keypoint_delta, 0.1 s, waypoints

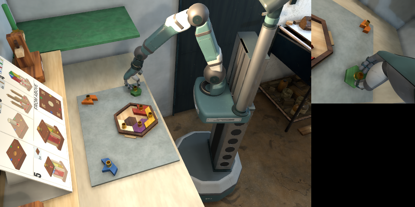R -132 1000 1103, 29 96 -5, -94 30 16, 31, tips 15 24 124, 23 70 125, 6 69 125. Base. Camera 1058, -1 72 69, 100 1 0

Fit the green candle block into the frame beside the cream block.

R500503500504499501495502502t500500500i500500500m500502500 B501500500
